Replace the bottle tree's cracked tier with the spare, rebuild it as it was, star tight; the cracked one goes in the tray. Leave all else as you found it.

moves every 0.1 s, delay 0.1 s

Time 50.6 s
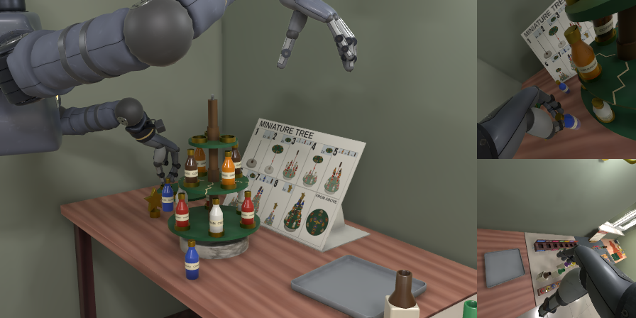C515 R532531522499600500599501490096t515488623i521606624m504606625r487607622l472604602e470513460 L449624647500600499433500426009t515466625i524442626m506442625r489458556l478458551e367589676

L491524499500493501500
L497516500
L500508500
hold
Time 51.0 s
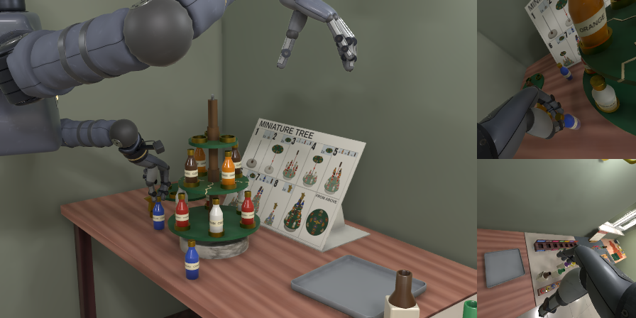C515 R532531522500600500599500490096t515488623i521606624m504606625r487607622l472604602e470513460 L444635646500600500443500418009t515466625i524442626m506442625r489458556l478458551e363593671

hold
hold
Lt502490497i499506498m500504498
L500501500t500496499i500502499m500501499
L500500500t500501500i500499500m500499500
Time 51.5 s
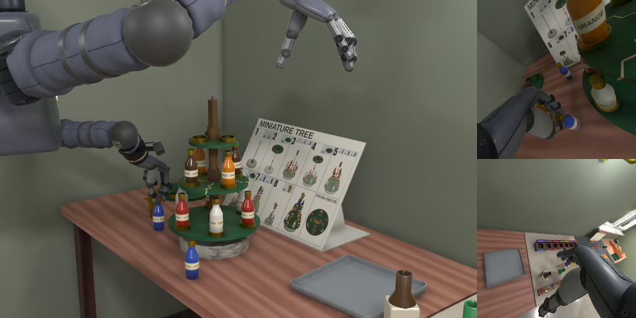C515 R532531522500600500599500490096t515488623i521606624m504606625r487607622l472604602e470513460 L444636646500600500443500418009t515467625i524442626m506442625r489458556l478458551e363593671

L500498500t500502500i500498500m500498500
L500491500t500503500i500497500m500497500
L502481500500501500500t500504500i500496500m500496500
L512467499500508500500t500510500i499488500m500489500r500500503l501502502
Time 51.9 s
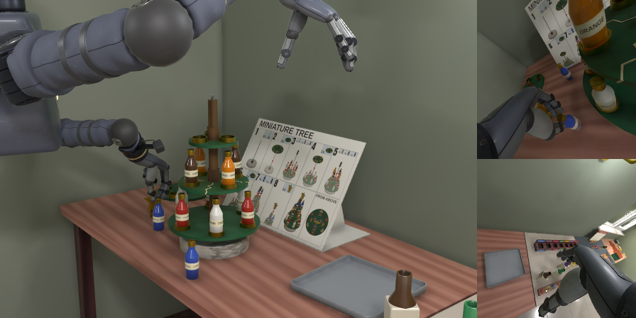C515 R532531522499600500599501490096t515488623i521606624m504606625r487607622l472604602e470513460 L444633646500600500443499418015t515470625i525439626m506439625r489458556l478458551e363593671

L523457499500516500500t500511500i499487500m500487500r500501504l501503503
L531451501500523500500r500502507l500502505e526481519
L535450503500528500500r500500504e526475522
L534451503500530500500r500500504l501500502e523473522
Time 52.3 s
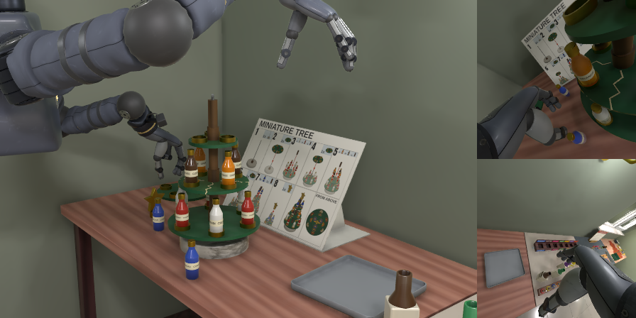C515 R532531522500600500599500490096t515488623i521606624m504606625r487607622l472604602e470513460 L454615646500600500424500435039t515481625i524426626m506426625r490459562l478461556e371588676

L532454501499531499500l501500502
L530456498499532499500r500500502
L529457495500532500500t500499500r500500502l500500502
L528458492500531500500
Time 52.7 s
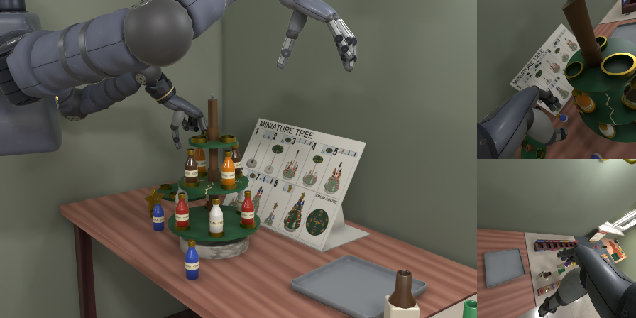C515 R532530522500600500599500490096t515488623i521606624m504606625r487607622l472604602e470513460 L468595646500600500403500477041t515481625i524426626m506425625r490459565l479461558e381577684

L527459488499531500500r500501501
L526459484499532499500
L525458480500532499500
L523457474500531500500
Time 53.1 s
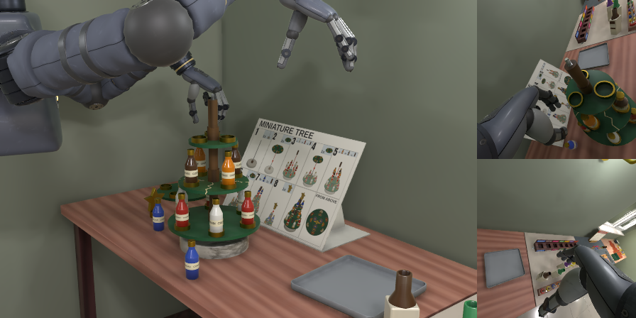C515 R532531522500600500599500490096t515488623i521606624m504606625r487607622l472604602e470513460 L480577640500600500403500523040t515481625i524426626m506425625r490460566l478461559e395569685

L520458467500530500500
L513463460500527499500
L504470459500523499500
L494483469500515500500
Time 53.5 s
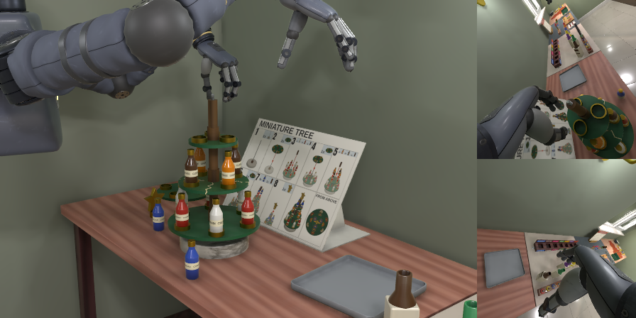C515 R532531522500600500599500490096t515488623i521606624m504606625r487607622l472604602e470513460 L487562628500600500419500558040t515480625i524426626m506425625r490460566l478461559e415560678

L489494481499508500500
L491499492499504500500
hold
hold
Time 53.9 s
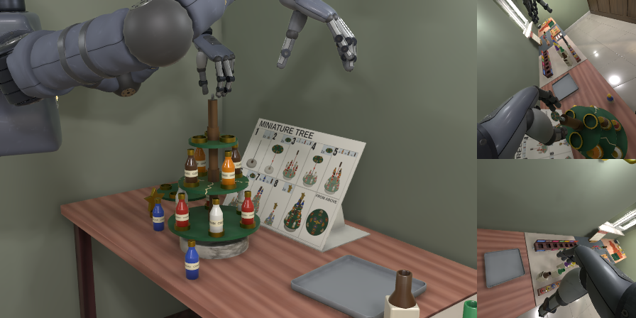C515 R532530522500600500599500490096t515488623i521606624m504606625r487607622l472604602e470513460 L483557618500600500429500571040t515480625i524426626m506425625r490460566l478461559e420558675

hold
hold
hold
L499506501t500494500i500506500m500505500
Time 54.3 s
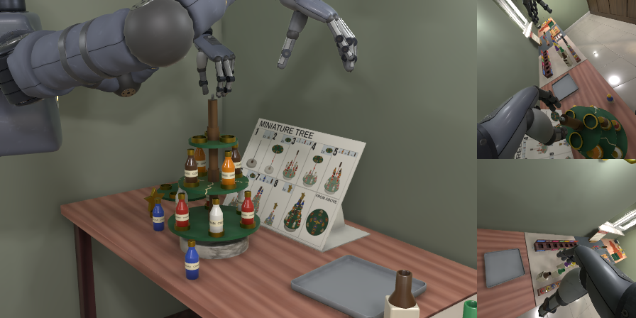C515 R532531522499600500599501490096t515488623i521606624m504606625r487607622l472604602e470513460 L484557618500600500429500570040t515480625i524426626m506425625r490460566l478461559e420558675

L499511501
L500515500t500494500i500506500m500505500
L500515500t500494500i500506500m500505500
L500510500t500494500i500506500m500505500
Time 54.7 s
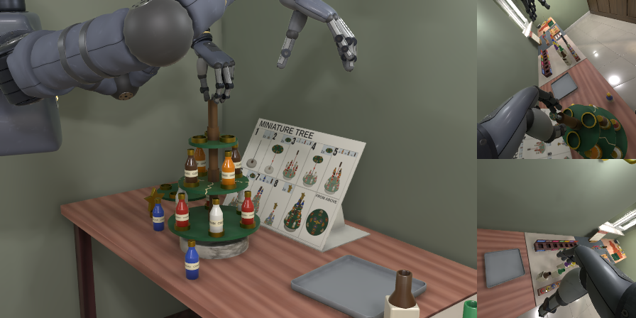C515 R532531522499600500599500490096t515488623i521606624m504606625r487607622l472604602e470513460 L483561618500600499429500570029t515475625i524432626m506430625r490460566l478461559e418561675

L500505500t500494500i500506500m500505500
Li500506500m500505500
Lt500499499i500501499m500505500
L500501500t500496499i500503499m500501500
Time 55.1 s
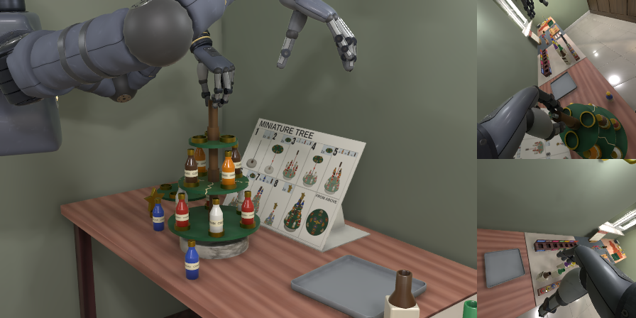C515 R532531522500600500599500490096t515488623i521606624m504606625r487607622l472604602e470513460 L483564618500600499429500570018t515470625i524438626m506437625r490460566l478461559e417562675

Lt501490498i499505499m500502499r500500499
Lt502485496i499507498m500503498r500500497l501499498
Lm500504498
L500499500i499507498m500505498r500500497l501499497
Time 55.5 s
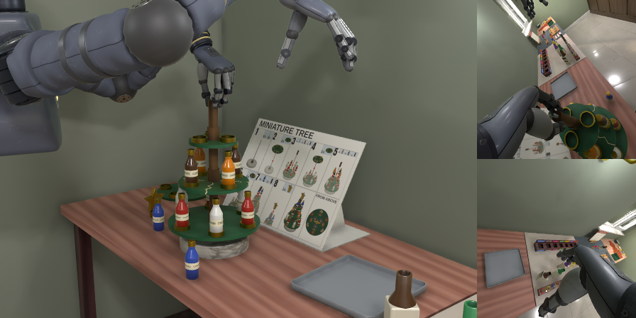C515 R532531522500600500599500490096t515488623i521606624m504606625r487607622l472604602e470513460 L483564618500600500429500570016t515469625i524439626m506437625r490460564l479461558e417563675

L500492500i498508498r500500497
L500483499l500500498
L500468499r500500497l500500498
L500456500
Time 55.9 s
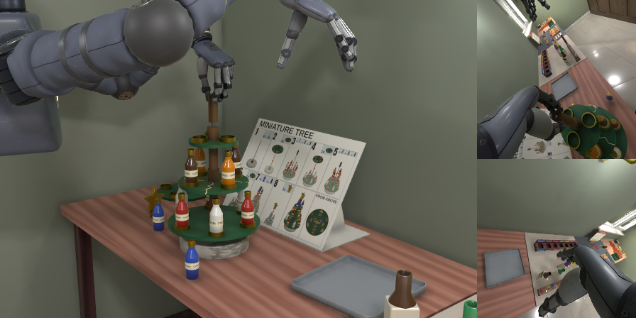C515 R532531522499600500599501490096t515488623i521606624m504606625r487607622l472604602e470513460 L483561618500600499429500570015t515468625i524438626m506438625r490460561l479460555e418561675

L500453500r500499497l500499498
L499460502500499500500
L495482513500494500500t502489497m500504498r500499498l500499498
L491507526500489500500
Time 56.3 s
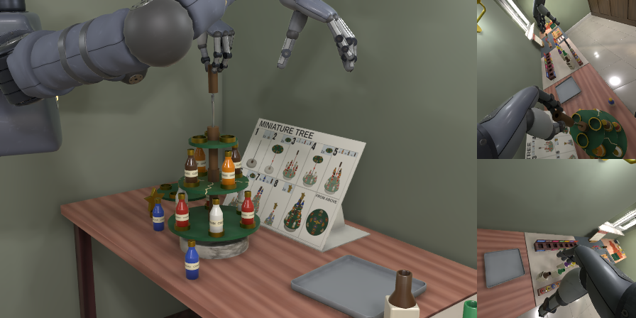C515 R532531522499600500599501490096t515488623i521606624m504606625r487607622l472604602e470513460 L483542619500600500428500569015t515468625i524438626m506438625r490459558l478459553e424549674

L489529536500483500500
L488541539500477500500r500499499l500499499
L488547537500473500500
L489547534500472500500
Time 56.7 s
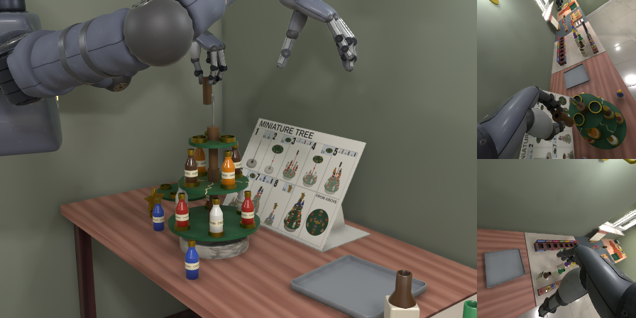C515 R532531523499600500599501490096t515488623i521606624m504606625r487607622l472604602e470513460 L479555634500600499411500546015t515468625i524438626m506438625r490458557l478458551e412556682

L490546530501471500500
L491545528501470500500
L491544526500470500500
L492543526500470500500
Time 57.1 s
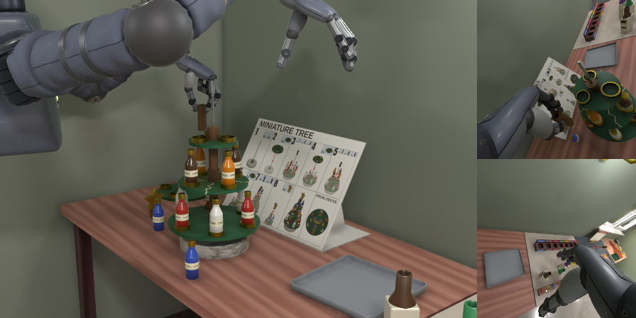C515 R532531522499600500599501490096t515488623i521606624m504606625r487607622l472604602e470513460 L475575647500600500400500504015t515468625i524438626m506438625r490458556l478458551e394565687

L492543525500470501500t502487496m500505498r500499499
L492543523500470501500t502486496i498509497
L492543523501470500500t502485496i498510497m500506498
L492544523501470500500
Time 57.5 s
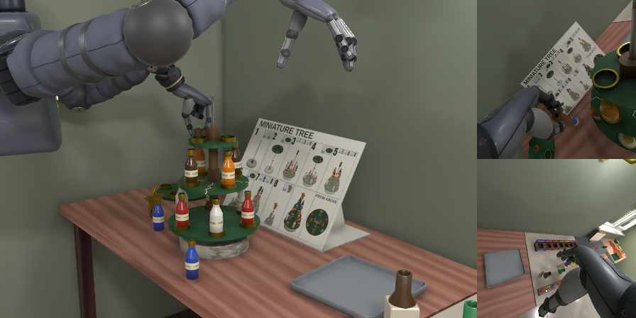C515 R532531522499600500599501490096t515488623i521606624m504606625r487607622l472604602e470513460 L471593658500600499408500460015t515468625i524438626m506438625r490457556l478458551e383572687

L492546524500470500500
L492547525500470500500t502484495
L492549525500470500500
L491551526501471500500
